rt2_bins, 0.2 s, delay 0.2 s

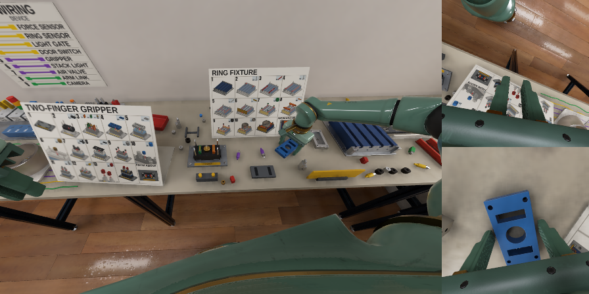R 445 -418 14, 0 -1 -100, 93 38 0, 68. L 306 294 294, 0 0 -100, 1 100 0, 19. Base. Camera 127 -18 550, 59 -15 -80, -25 -97 0

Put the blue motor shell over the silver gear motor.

0 128 128 128 128 129 128 150 128 128 128 128 128 128 211 128 128 128
